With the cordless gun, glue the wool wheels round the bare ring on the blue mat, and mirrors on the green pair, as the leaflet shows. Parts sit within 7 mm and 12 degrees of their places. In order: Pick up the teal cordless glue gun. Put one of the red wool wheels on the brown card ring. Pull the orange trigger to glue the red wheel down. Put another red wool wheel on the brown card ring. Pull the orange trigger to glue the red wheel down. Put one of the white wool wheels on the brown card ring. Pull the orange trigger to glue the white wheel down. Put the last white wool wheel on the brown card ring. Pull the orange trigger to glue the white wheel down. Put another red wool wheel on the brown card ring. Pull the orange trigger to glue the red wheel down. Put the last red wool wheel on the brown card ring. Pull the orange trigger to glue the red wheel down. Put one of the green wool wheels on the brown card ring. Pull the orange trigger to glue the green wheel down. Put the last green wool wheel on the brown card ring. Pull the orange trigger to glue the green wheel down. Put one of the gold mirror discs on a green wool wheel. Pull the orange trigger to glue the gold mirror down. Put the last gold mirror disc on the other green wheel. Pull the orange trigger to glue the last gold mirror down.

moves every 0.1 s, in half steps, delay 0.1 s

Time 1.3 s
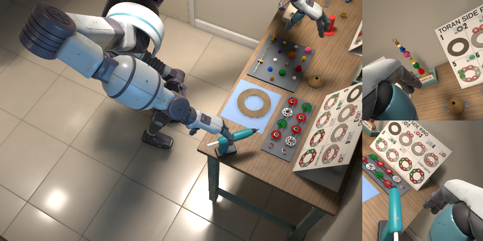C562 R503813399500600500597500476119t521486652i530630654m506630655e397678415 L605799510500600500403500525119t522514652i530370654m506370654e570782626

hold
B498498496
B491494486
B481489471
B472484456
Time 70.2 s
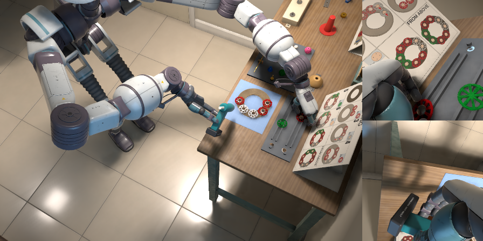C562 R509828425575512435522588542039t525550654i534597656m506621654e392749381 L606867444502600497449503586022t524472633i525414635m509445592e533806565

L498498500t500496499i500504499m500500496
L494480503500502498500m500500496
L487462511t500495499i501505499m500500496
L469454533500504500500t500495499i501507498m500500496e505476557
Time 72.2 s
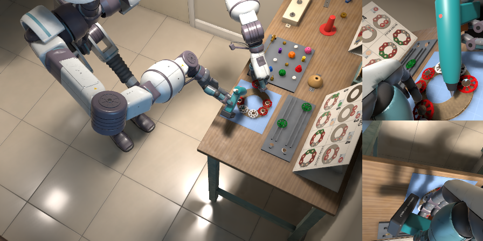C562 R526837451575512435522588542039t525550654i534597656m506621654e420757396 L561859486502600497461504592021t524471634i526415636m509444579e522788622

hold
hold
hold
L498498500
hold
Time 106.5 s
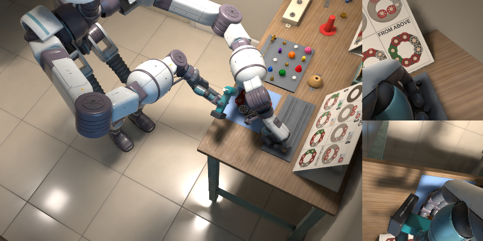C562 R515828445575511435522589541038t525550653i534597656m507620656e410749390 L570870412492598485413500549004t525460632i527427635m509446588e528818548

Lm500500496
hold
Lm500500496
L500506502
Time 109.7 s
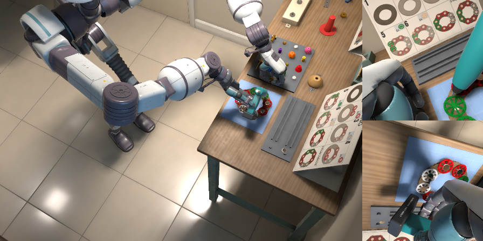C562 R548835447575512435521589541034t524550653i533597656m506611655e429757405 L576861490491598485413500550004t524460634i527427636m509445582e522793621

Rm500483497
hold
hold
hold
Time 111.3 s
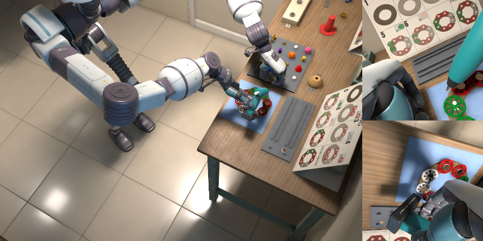C562 R548835447575512435521589541040t529549654i533596656m505622653e429757405 L576861490491598485413500550004t524460634i527427636m509445582e522793621

R438466470 L460502430t501496498i501504498m500500501
R417480486500500500500e449474461 L460506430500498498500t501497498
R406486499e451476465 L474520453t501496498
R403488505498500502500 L489532483t501497498e504518482
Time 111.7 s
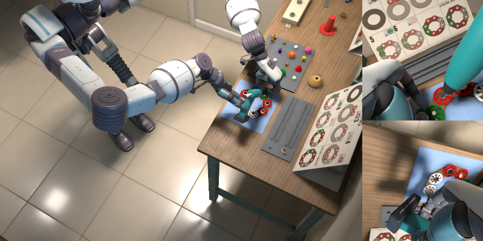C562 R537830442575512435521589541040t529549654i533596656m505622653e420752397 L569862478491598485413500549004t524460634i527427636m509445582e524800612

R405490507 L500530500t500496498
R407492508 L500520502i500503498
R415496504 L498510500
R432494502498500500500
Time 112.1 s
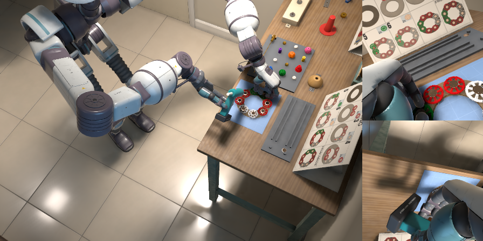C562 R515828443576512436520589540040t529549654i533596656m505622653e408749389 L568868476492598485413500549004t524460633i527427636m509445582e524803610

R462496501 L500500500t501497499
R488498503
hold
R502500500500502500500
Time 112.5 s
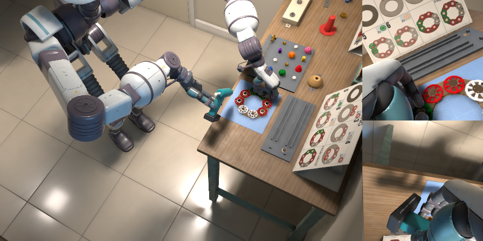C562 R508828443576512436520590540040t529549654i533596656m505622653e405748387 L568868475492598485413500549004t525460633i527427636m509445582e524803610

hold
hold
L500502500
hold
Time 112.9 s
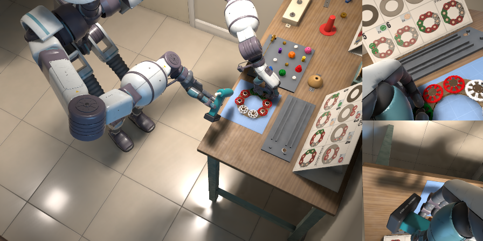C562 R508828443575512435520590540040t529549654i533596656m505622653e406748388 L568868475492598485413500549004t525460633i527427636m509445582e524803610

hold
L500504500
Lt500496499
Li501504498m500500499
Lt500495498i501505498m500499498
Lt500494498i501506497m500499497
hold
Lt500493498i501507497
Lm500500499
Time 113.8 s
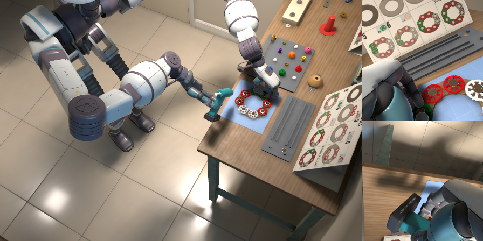C562 R508828443575512435520590540040t529549654i533596656m505622653e406748388 L568868475492598485413500549004t525460633i527427636m509444579e524803610

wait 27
L500500500
hold
hold
hold
Lt500494498i501506497
Lt500498499i500503499
Lt500501500i500499500
hold
Lt500501500
Lt500502500i500498500
Lt500504500i500497500
Lt500508500i499493500m500501503
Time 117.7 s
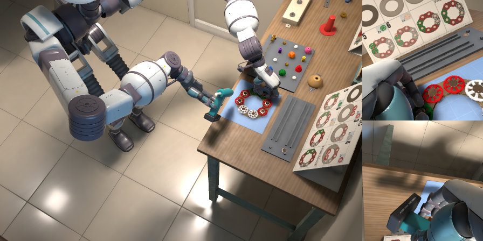C562 R508828443575512435520590540040t529549654i533596656m505622653e406748388 L568868475492598485413500549006t524461633i527426636m509444579e524803610

Lt500511502i499491500m500501507
Lt500509500m500500507
Lt499504500i499495499m500500508
Li500499499m500500507
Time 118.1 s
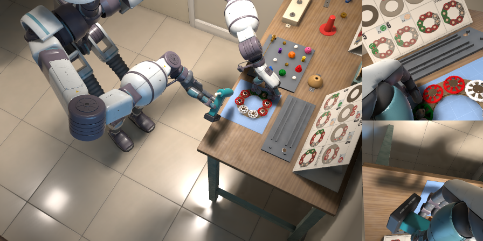C562 R508828443575512435520590540040t529549654i533596656m505622653e406748388 L568868475492598485413500549021t524472633i526416636m509445587e524803610

Lt500499500m500501506
Lt500499500
Lt500498500
hold
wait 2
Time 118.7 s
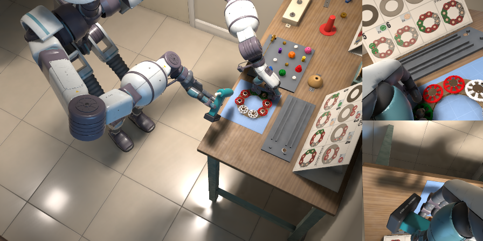C562 R508828443575512435520590540040t529549654i533596656m505622653e406748388 L568868475492598485413500549018t524469633i526416635m509446593e524803610

Lt501499500
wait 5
L500498500t499500500
hold
hold
Lt500499500
hold
Lt500501500i499498500
L500494502t500503500i499497500
L500488500
L501480488502500498500
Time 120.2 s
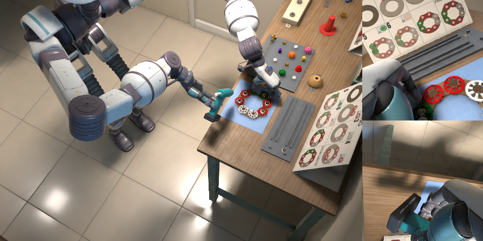C562 R508828443575512435520590540040t529549654i533596656m505622653e406748388 L568867476492598485413500549020t524470633i525414635m509446593e524802610

L504474474504500496500
L508472451509498495500
L512472429511498493500
R500500500 L514482411511498491500
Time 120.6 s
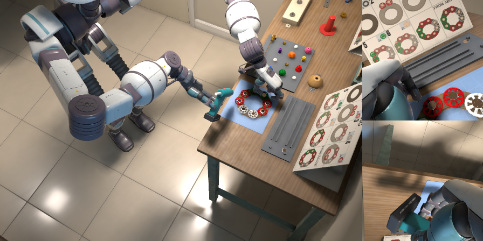C562 R508828443575512435520590539040t529549654i533596656m505622653e406748388 L570861467495599489412501548021t524471633i525413635m509446593e527805600

L517492401511496491500e519528383
L520498395513496489500e516522373
L520498393513498489500e512516371
L518498395513498489500
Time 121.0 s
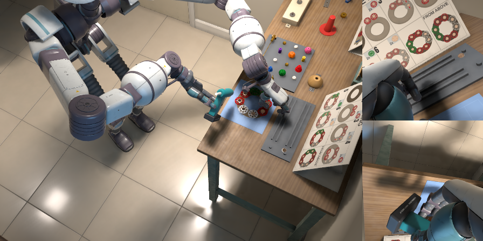C562 R508828443575512435520590540040t529549654i533596656m505622653e406748388 L575860446501600498412502547021t524471633i525413635m509446593e531810575

L518500395513496489500
L520498395511496487500
L518500395511498487500
L517500399511498489500e483488376
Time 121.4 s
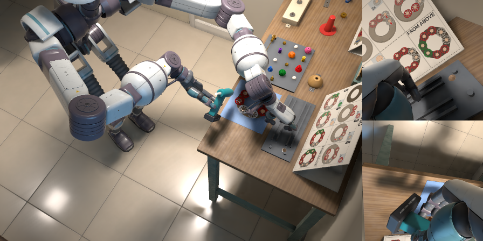C562 R508828443575512435520590540040t529549654i533596656m505622653e406748388 L579860428507600506411503545021t524471633i525413635m509446593e531812555

L517500405511498489500e481482382
L512510429509498491500
L506524456
L506522482500500496500
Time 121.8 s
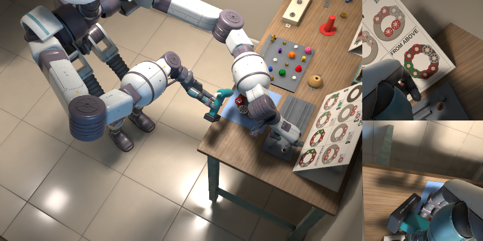C562 R508828443575512435520590540040t529549654i533596656m505622653e406749388 L583861412511598514410504544021t524471633i525413635m509446593e528809531

hold
L500502500
hold
hold
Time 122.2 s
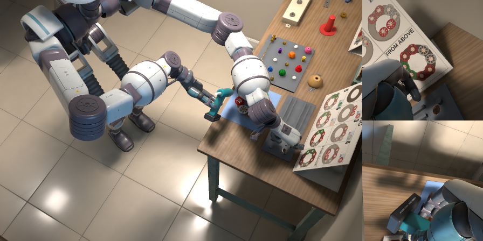C562 R508828443575512435520590540040t529549654i533596656m505622653e406749388 L583863410513598513410506544021t524471633i525413635m509446593e526810528

hold
L501510492t500497500i500503500
L501518484500498498500t500499500i500501500
L499526484t500497499i500503499m500500497
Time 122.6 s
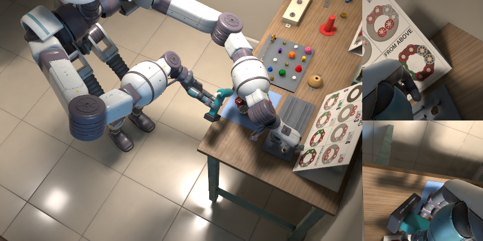C562 R508828443575512435520590540040t529549654i533596656m505622653e406749388 L584865409513598513410506544019t524469633i525415635m509446593e525811526

L499526492t500498500i500502500m500499500
L500518498t501500500i500501500
L500506500t500498500i500503500m500500498
Lt500499500i500500501m500500501
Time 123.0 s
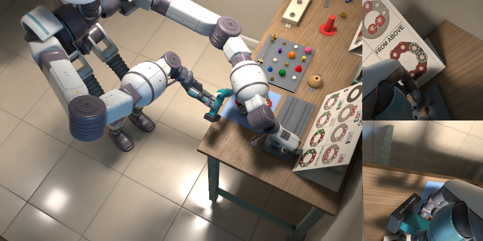C562 R508828443575512435520590540040t529549654i533596656m505622653e406749388 L584869407513598514410506543017t524468633i526416635m509445592e524812525

Li500502500m500501500
Li500499500m500500502
L498502500
L498506502
L498506502
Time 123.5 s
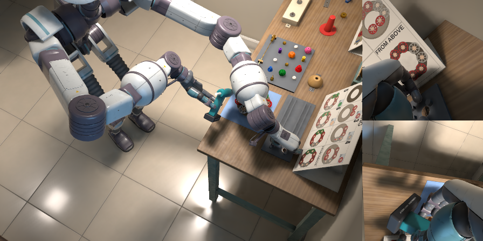C562 R508828443575512435520590540040t529549654i533596656m505622653e406749388 L583869407513598513410506543015t524467633i526417635m509446593e524813525

L500506500
Lt500501501
L500506500
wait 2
Lt500502502
Li500500501
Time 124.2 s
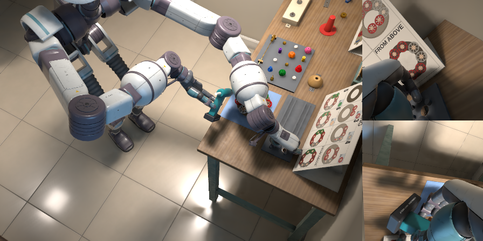C562 R508828443575512435520590540040t529549654i533596656m505622653e406749388 L583869407513598513410506543015t524466633i526417635m509446593e524813525

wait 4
Li500499500
hold
Lt501503502
hold
hold
L500508500500500502500
L500508500502500502500
hold
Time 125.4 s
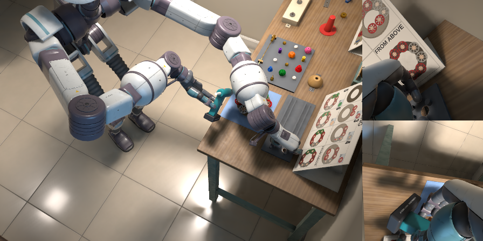C562 R508828443575512435520590540040t529549654i533596656m505622653e406749388 L583869407512598513410505543016t524467633i526416635m509446593e524813525

hold
hold
L500506502
Lt500503501i500501500
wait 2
L498506500t499498500i500503500
Lt499496500i500505500
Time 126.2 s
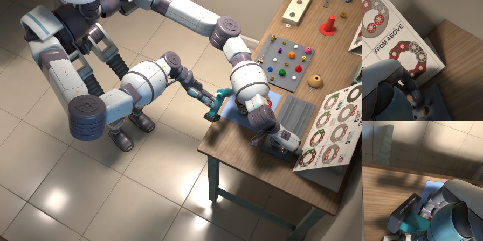C562 R508828443575512435520590540040t529549654i533596656m505622653e406749388 L583869407512598514410505543016t525468633i526417635m509446593e524813524

Lt500496500
L500508500t500497500i500505500
Lt500498500i500504500
Lt500498501i500504501
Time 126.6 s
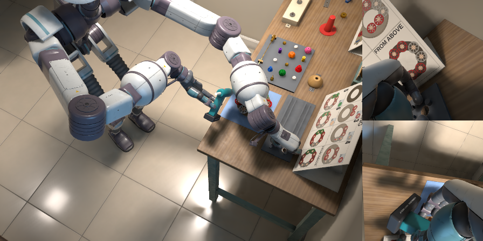C562 R508828443575512435520590540040t529549654i533596656m505622653e406749388 L583869407512598514410505543010t524464633i526421635m509446593e524813524

Lt500498501i500504501
Lt500497501i500504501
Lt500496500i500505500
Lt500496500i500505500
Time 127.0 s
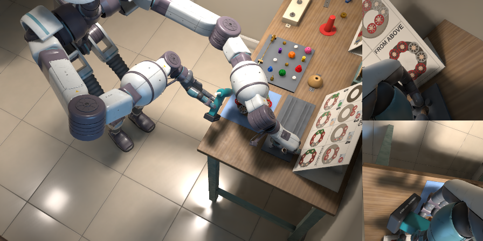C562 R508828443575512435520590540040t529549654i533596656m505622653e406749388 L583869407512598514410505543005t524461633i527426635m509446593e524813524

L498508502t500496500i500504501
Lt501500499i500501500
L500508502t501498498i501502498m500500498
Lm500501496
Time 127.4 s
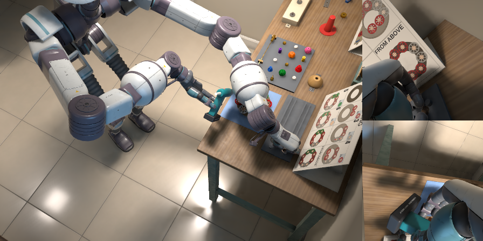C562 R508828443575512435520590540040t529549654i533596656m505622653e406749388 L583869407512598513410505543002t524459633i527428635m509446593e524813524

Lt500496499i500503499
Lm500500496
Lm500500496
Lm500500496
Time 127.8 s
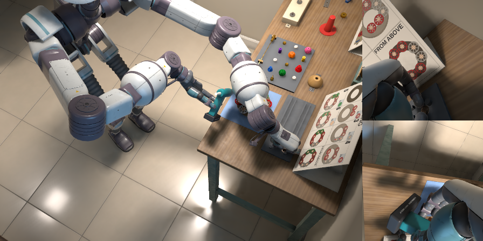C562 R508828443575512435520590540040t529549654i533596656m505622653e406749388 L583869407512598514410505543002t524459633i527428635m509446588e524813524

hold
Lm500499497
hold
L500498502
L500482504
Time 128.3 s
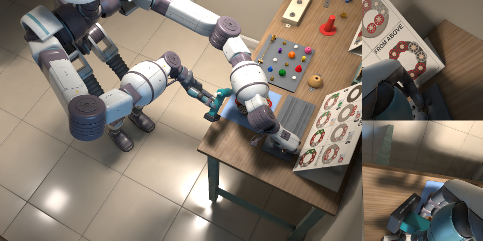C562 R508828443575512435520590540040t529549654i533596656m505622653e406749388 L583869407512598514410505543002t524459633i527428635m509445583e524813524

L496464518
L492448539t501497499i501503499m500500498
L488450565t500500501i500499501m500501510
L489468551t500497501i500502502
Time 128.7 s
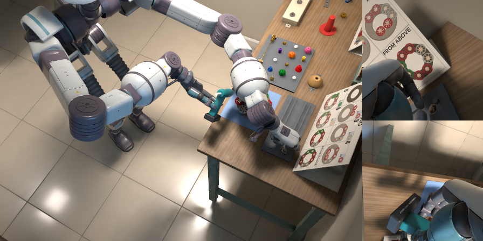C562 R508828443575512435520590540040t529549654i533596656m505622653e406748388 L582861413513598514410506543000t524455632i528432634m509445582e528811533

Lt500497501i500503502m500500509
L498500500t500496501
Lt500496500
Lt500501500
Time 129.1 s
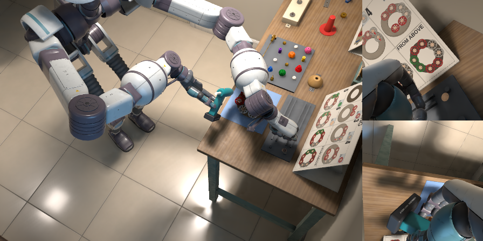C562 R508828443575512435520590540040t529549654i533596656m505622653e406749388 L581859418512598514410505544000t524453633i528434636m509446592e528811536

Lt500498498i500503498m500500499
Lt500498499m500500497
L500500498496494502500t500500499i500499499m500500498
L501502492492486503500t500508502i499491500m499500500
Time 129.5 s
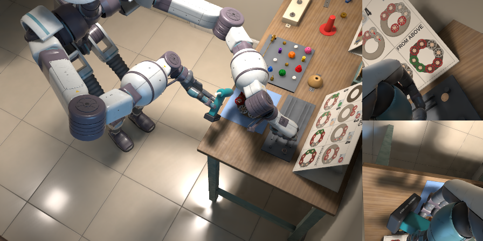C562 R508828443575512435520590540040t529549654i533596656m505622653e406748388 L581859418512598514410505543000t524452633i528435635m509446591e528811536

L501504490486480505500t500514502i498483500m500500502
L501506488483476507500t500514502i498484500m500500502
L501508488481474506500m500500502
L501506488481474506500t500503499
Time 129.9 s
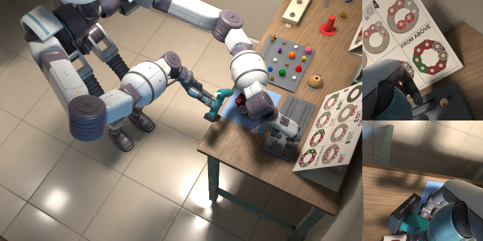C562 R508828443575512435520590540040t529549654i533596656m505622653e406749388 L581859416507600506405505531010t524464635i526420635m509446592e527813534

L501506488481474506500
L501504488481472506500
L499506488483474507500
L501506488484476505500e493508489
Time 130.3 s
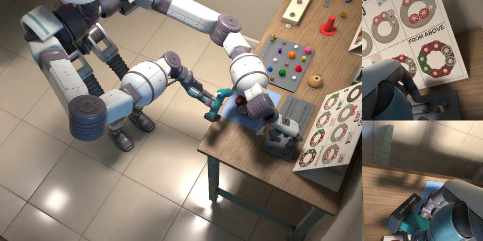C562 R508828443575512435520590540040t529549654i533596656m505622653e406748388 L581861412502600494401503512015t524467634i526417635m508446593e525817532

L501504490486480503500
L499502492490484503500
L498502496494490503500
hold
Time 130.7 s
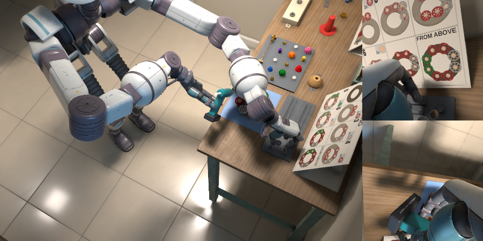C562 R508828443575512435520590540040t529549654i533596656m505622653e406748388 L581861410501599484400500497015t524467634i526417635m508446593e523818530

hold
L500500500
hold
R480498494
R455498488
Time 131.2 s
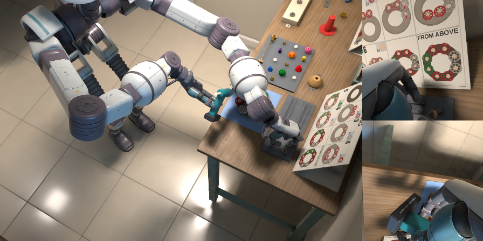C562 R508828443575512435520590540040t529549654i533596656m505622653e406748388 L581862409501598482400500495015t524467634i526417635m508446593e523819530

R455498488
R476498494
hold
hold
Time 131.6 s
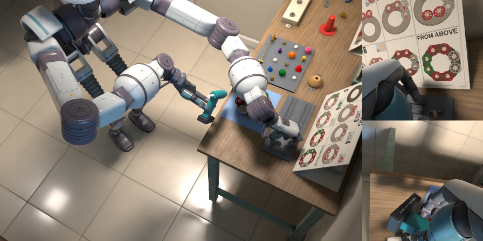C562 R501828441576512436520590540040t529549654i533596656m505622653e400749384 L581861409501598483400500495015t524467634i526417635m508446593e523819529

hold
hold
hold
R498498500
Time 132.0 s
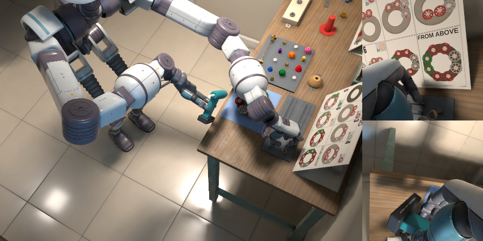C562 R501828441575512435520590540040t529549654i533596656m505622653e400749385 L581862410501598483400500495015t524467634i526417635m508446593e523819530

hold
hold
L503512488
L506524476500498498500
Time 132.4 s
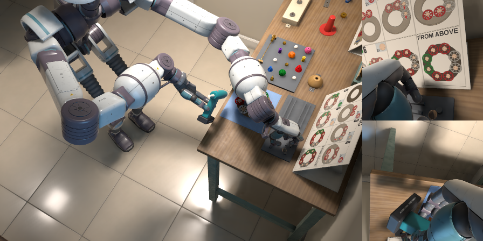C562 R501828441575512435520590540040t529549654i533596656m505622653e400749384 L582862409501598483400500495015t524467634i526417635m508446593e523819530

L504534476
L501534484
L502524496
hold
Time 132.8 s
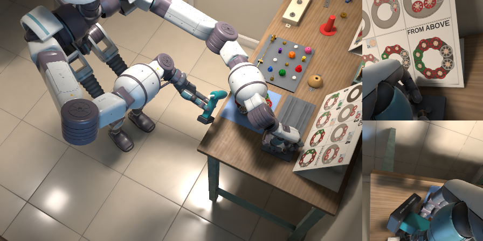C562 R501828441575512435520590540040t529549654i533596656m505622653e400749384 L583869405501599483400500494015t524467634i526417635m508446593e520821524

hold
hold
hold
hold
hold
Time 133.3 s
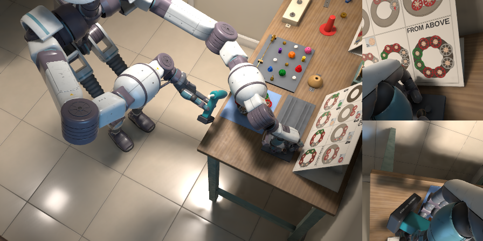C562 R501828441575512435520590540040t529549654i533596656m505622653e400749385 L583869405502598483400500494015t524467634i526417635m508446593e520821525

L498498500
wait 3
L500502500
L500504500
L500506500
L500506500t500501500
